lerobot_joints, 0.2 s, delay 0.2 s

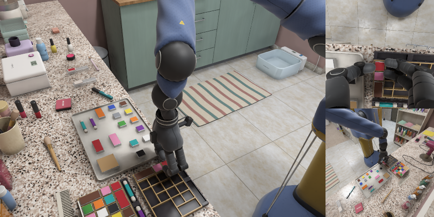R joints -40 127 27 124 -59 12 72, 603 -427 18, -1 0 -100, 25 97 0, 19, tips 0 -22 159, 15 20 161, -15 20 160. Torso joints 537. Base. Camera 967 -55 667, -53 -56 -64, -73 68 0
{"j1.pos": -40.5, "j2.pos": 126.6, "j3.pos": 26.7, "j4.pos": 123.7, "j5.pos": -59.2, "j6.pos": 11.8, "j7.pos": 72.1, "grip.pos": 13, "thumb_x.pos": 0.0, "thumb_y.pos": -21.6, "thumb_z.pos": 159.1, "index_x.pos": 15.2, "index_y.pos": 19.9, "index_z.pos": 160.5, "middle_x.pos": -15.2, "middle_y.pos": 20.0, "middle_z.pos": 160.4, "t1.pos": 537.4, "forward.pos": 0.0, "left.pos": 0.0, "turn_left.pos": 0.0}

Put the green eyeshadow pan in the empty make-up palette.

{"j1.pos": -35.9, "j2.pos": 124.6, "j3.pos": 24.7, "j4.pos": 122.7, "j5.pos": -61.9, "j6.pos": 14.2, "j7.pos": 68.5, "grip.pos": 17, "thumb_x.pos": 0.0, "thumb_y.pos": -24.9, "thumb_z.pos": 159.1, "index_x.pos": 15.2, "index_y.pos": 23.2, "index_z.pos": 160.5, "middle_x.pos": -15.2, "middle_y.pos": 23.3, "middle_z.pos": 160.3, "t1.pos": 537.4, "forward.pos": 0.0, "left.pos": 0.0, "turn_left.pos": 0.0}
